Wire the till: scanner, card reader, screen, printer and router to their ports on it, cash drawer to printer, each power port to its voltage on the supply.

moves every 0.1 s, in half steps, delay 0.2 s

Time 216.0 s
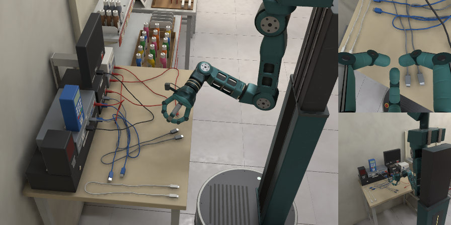C543 R506772526446574460511554584017t500483636i514508637m486508636e598751543

B481498560
B483498552
R499500503 B486499545
B488499536
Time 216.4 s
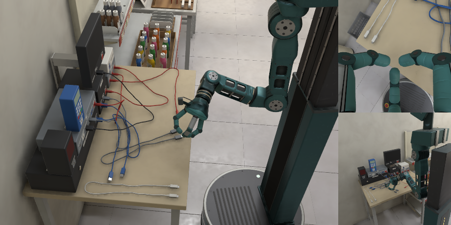C543 R519772507454574451496554584017t500483636i514508637m486508636e608751541

B491499529
R498500501 B494499521
B497499512
R498500501 B501499508
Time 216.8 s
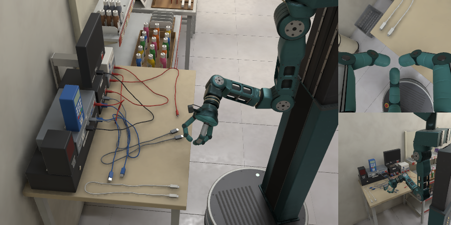C543 R528772498460574446487554583017t500483636i514508637m486508636e613751540

B508499514
B519500529
B530500547
R494504496 B540502562
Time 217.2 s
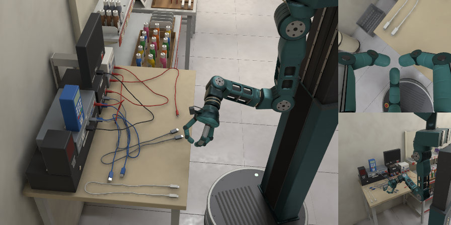C543 R528772496461574445485554583017t500483636i514508637m486508636e613751540

B547503573
B552504580
R501500497 B553504581
B553504580
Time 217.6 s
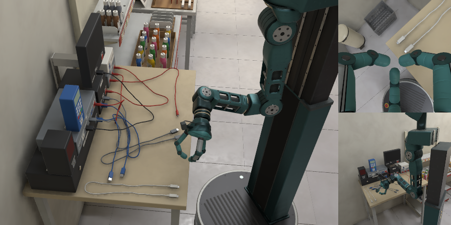C543 R521772475471574439472554579017t500483636i514508637m486508636e600751534

B550504576
B545504568
B537503556
B528502541
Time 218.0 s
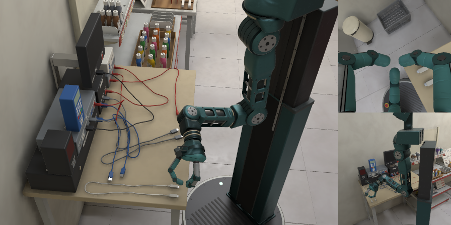C543 R519772447484574435455554572017t500483636i514508637m486508636e583751522

R503498503 B517502524
hold
R500498506
hold
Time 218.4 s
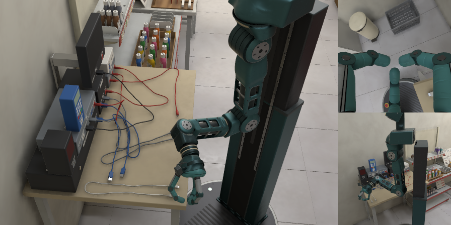C543 R520773433492574434448554566017t500483636i514508637m486508636e574751513

hold
hold
R499500496
hold
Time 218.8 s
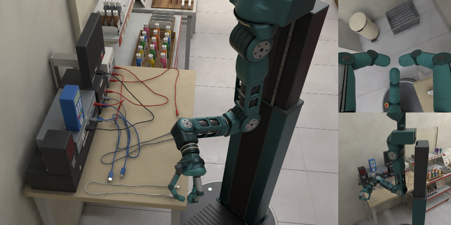C543 R520772435491574433448554566017t500483636i514508637m486508636e574751513

hold
B500500500
R500506500e500506500
R500522500e500522500
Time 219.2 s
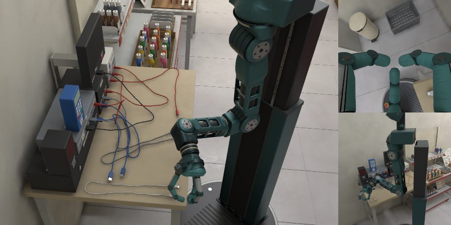C543 R520772434491574433448554567017t500483636i514508637m486508636e574751513

R500538500e500538500
R500548500e500546500
R500548500e500546500
R500540500e500544500
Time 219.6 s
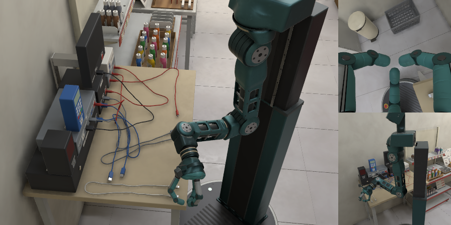C543 R520778434491574433448554567017t500483636i514508637m486508636e574755513

R500524500e500530500
hold
hold
hold
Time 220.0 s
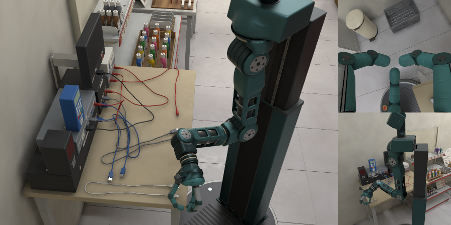C543 R520785434491574433448554566017t500483636i514508637m486508636e574764513

hold
R480502510504502499500
R459504521505506496500
R436504534509508494500
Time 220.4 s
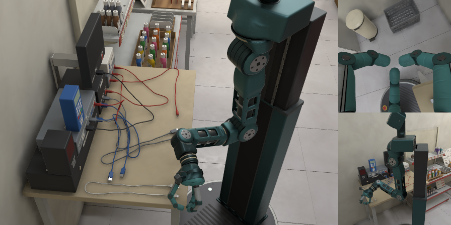C543 R520785435491574433448554567017t500483636i514508637m486508636e574764513

R423506544510510494500
R408506554513512490500
R399506564514512488500
R392504574514514488500
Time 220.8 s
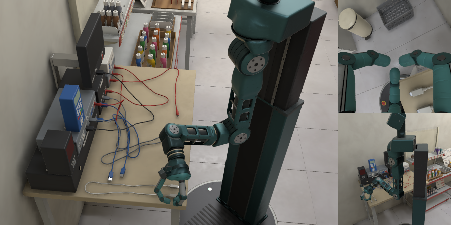C543 R506786443490578438455552573017t500483636i514508637m486508636e567764509

R388504581514516488500
R390504587514518486500
R394504590512518482500
R398504590510520483500
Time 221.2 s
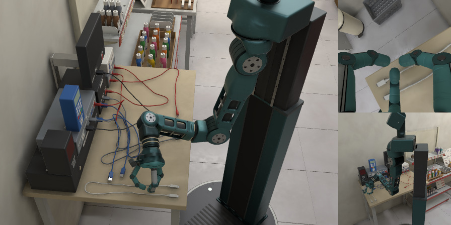C543 R484787459493584447467548581017t500483636i514508637m486508636e549763508

R405506590509522484500
R415508588506524483500
R426512584502524484500
R442520575499526487500
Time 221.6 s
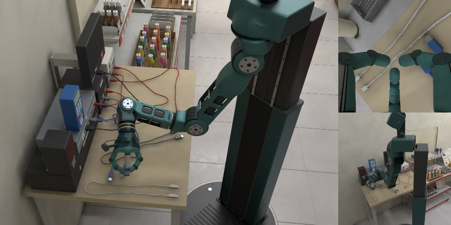C543 R464788478497588453486546587017t500483636i514508637m486508636e530756512

R458524562496524491500
R478518537498516494500
R493506514
hold
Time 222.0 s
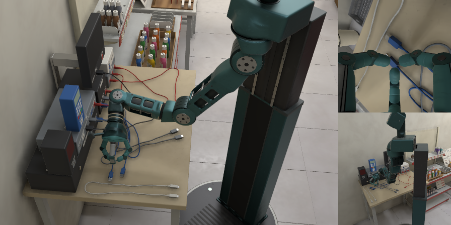C543 R453792493497587451505549587017t500483636i514508637m486508636e520750520

hold
hold
hold
R491516482500498500500
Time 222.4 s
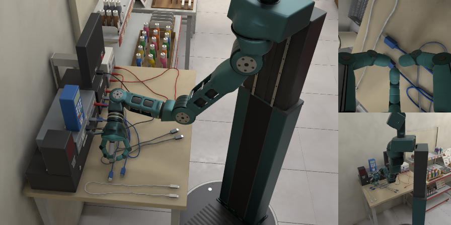C543 R452793493497588452506548587017t500483636i514508637m486508636e519750521

R485530467
R487538467500496500500
R492540480500496500500
R496536491
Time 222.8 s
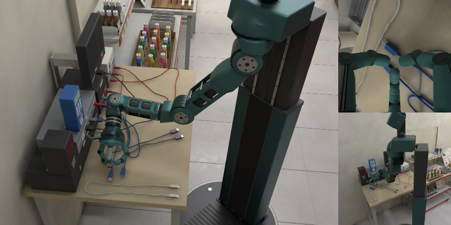C543 R450797489497588452505548587017t500483636i514508637m486508636e518749519

R500530500
R501524502
R498516501
R500516500t500503500i498499500m502499500
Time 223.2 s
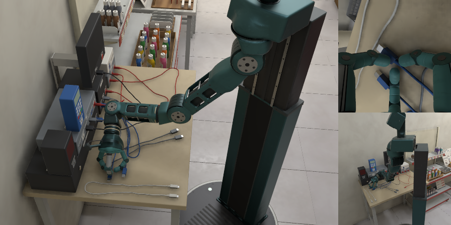C543 R450803487498587451504549587017t500483636i514508636m486508636e515747519

Rt500505501i496498501m503498501
hold
Ri496498500m504498500
Ri495497500m504497500
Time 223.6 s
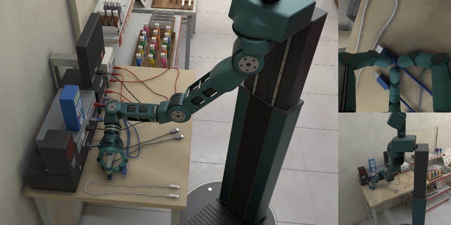C543 R449803487498587451504549587012t500485635i512507637m488507636e514746519

Rt500502502m504497500
Rt500498502i499500499m504498500
Rt500501500i494497495m505497496
Rt500502500
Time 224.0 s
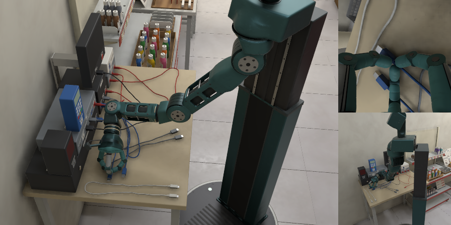C543 R449803488497587451503549587006t500486635i509505638m491505637e514746519

Ri494496496
R504512499t500503500m505497496
R504510499i492496495m506496495
R504508499
R504504499t500504499i491495493m508496494
R506498498
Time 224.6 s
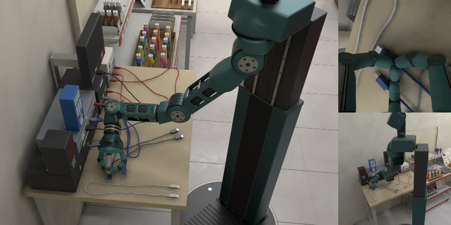C543 R449803487497587451504549587006t500485634i509505637m492505636e514746519

R510490498t500505499i490494492m509495493
R512480497i489494492m510494492
R513472499t500503499i488493491
R513468499t500502499i487493490m512493491
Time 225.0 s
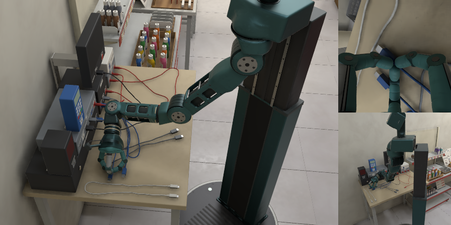C543 R450803487498588452504548587004t500488633i509505637m491505637e515747519

R509478501t500503499i486492489
Rm513492490
R500500500t500503499i485491488m514492489
Rt500503499i484491487m515491488
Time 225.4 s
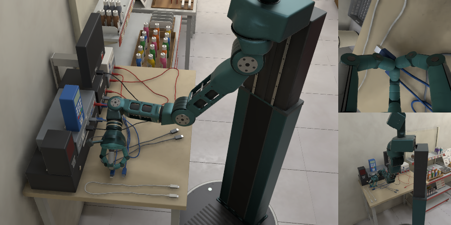C543 R452797487498588452504548587002t500492632i508505637m492505637e519750518

Rt500504498i483490486m516491487
Rt500505497i482490485m517490486
R502488506499504503500m517490485
R507468519497512508500t500506496i481489483m518489484
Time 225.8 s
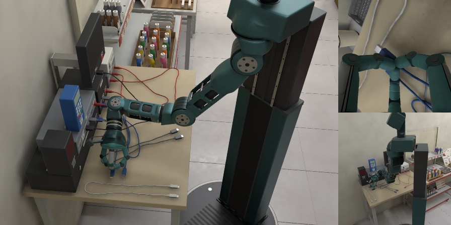C543 R452797487498588452504548587001t500493632i508505638m492505637e519750518

R508446531496522512500i480488482m519489483
R509426539495534515500t500507496
R504414548496546512500t500507495i479488481m520488482
R498410555494556507500t500508495i478487480m521488481
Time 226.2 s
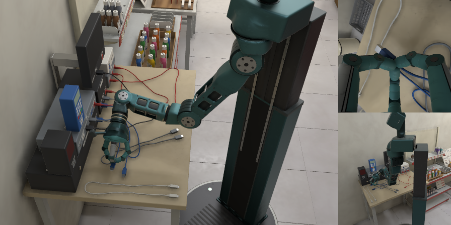C543 R453789492487586451511550586000t500493632i508505638m492505638e525753519

R492418561492566501500t500508494i477487479m522487480
R488430567488574496500t500509493i477486477m522487478
R487448574484578493500t500510492i476486476m523487477
R485466581484580491500i475486476m524486476
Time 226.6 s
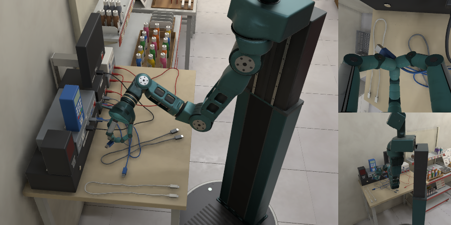C543 R452772503464583458543555572000t500494633i508505639m492505638e536758520

R484486584486580491500i475485475
R484504584487576490500t500511491i474485474m525486475
R483520582494570490500i474485473m526485474
R484532578502562488500t500512490i473484472m526485473
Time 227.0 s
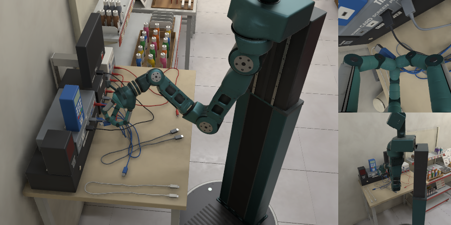C543 R449765521449582473576557531000t500494633i508505639m492505638e543761519

R484536567508550488500i472484471m527485472
R481538555513538488500t500513489i472484470m527484471
R474528536512526493500
R466514518
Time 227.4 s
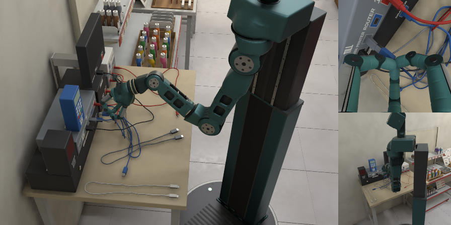C543 R446772537449586494586551498000t500494634i508505639m492505639e545761518

R470504506t500513488
hold
hold
hold
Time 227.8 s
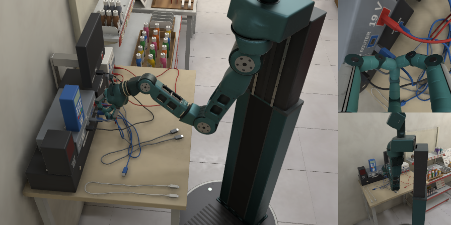C543 R440774541451587502587549493000t500495634i508505639m492505639e540760518

hold
hold
hold
hold
hold
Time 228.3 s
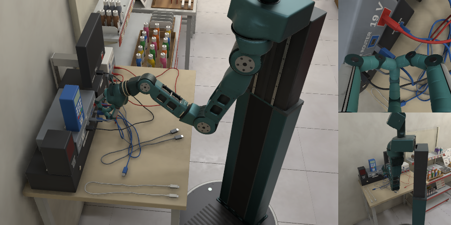C543 R440774540451587502587549493000t500495634i508505639m492505639e540760518

hold
Rt500511490i474485474m525486475
hold
hold
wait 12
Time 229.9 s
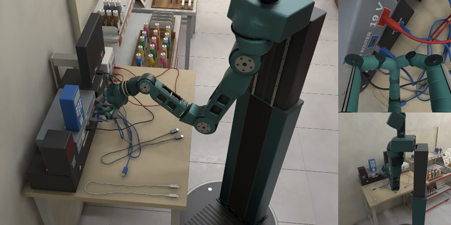C543 R440774540451587502587549493000t500494634i508504639m492505639e540760518

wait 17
R494500502502502495500
R490500506503504492500t500509492i477487479m522487480
R489500504
R490500502502500499500
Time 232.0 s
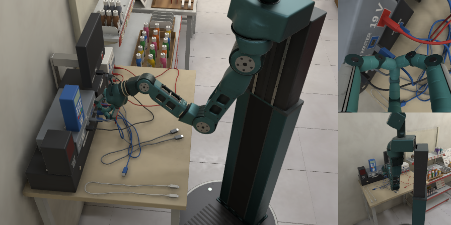C543 R439774541453588503588547492000t500494634i508504639m492505639e539760518

R494500500
R494500500m522487479
R494500500i476486478
R494498500t500510491i476486477m523487478
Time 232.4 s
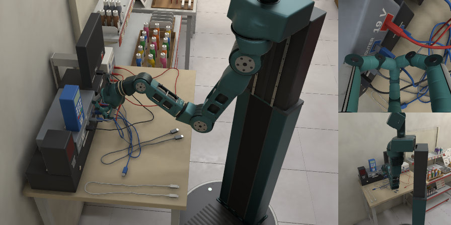C543 R437775541454589504588546492000t500494635i508504639m492505639e537759519

Rm524486477
R496500501t500512489i474485473m526485474
Rt500513487i472484470m527484471
Rt500514487i471483469m528484470
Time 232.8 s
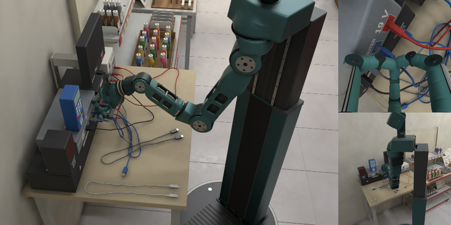C543 R437774541454589505588546493000t500494635i508504639m492504639e536758519

hold
R498498501502500510500
R498498501501500519500
R500500500502500525500
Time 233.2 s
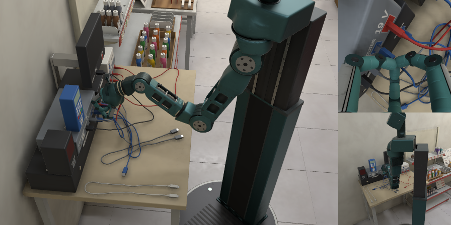C543 R437774542453588505588547493000t500495635i508504639m492504639e536758519

R499498498502500525500
R499498498502500525500
R498498501502500525500
R498500501502500525500
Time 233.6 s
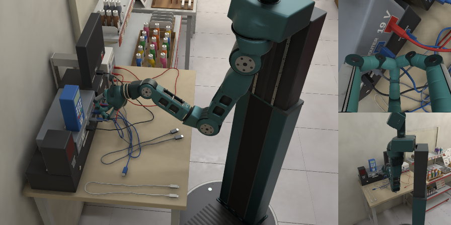C543 R437774541439579506579561493000t500495635i508504639m492504639e543761517

R498500501501500523500
R496500501500500515500
R492500501
R487500501
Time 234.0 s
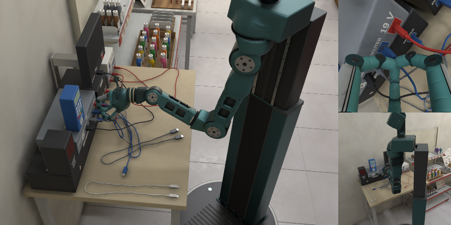C543 R436774541427568506568573494000t500495635i508504639m492504639e550763515

R481498501501500502500
R478496500
R474496500
R474496500
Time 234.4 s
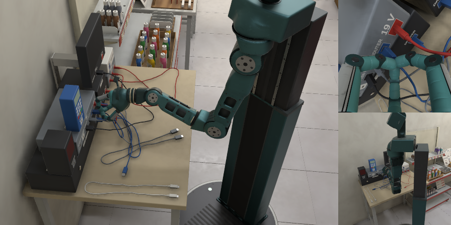C543 R435774542426567507567574494000t500495635i508504639m492505639e550762515

R473494502
R473494502
hold
R471494503
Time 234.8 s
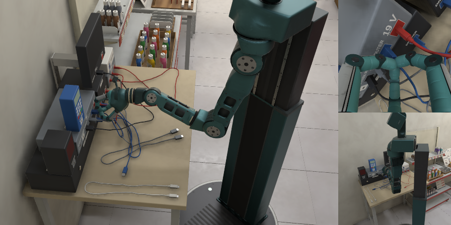C543 R434774542427568506567574494000t500495635i508505639m492505639e548762515

R473496502
R482498503
R492500501
R498500501
R500502500
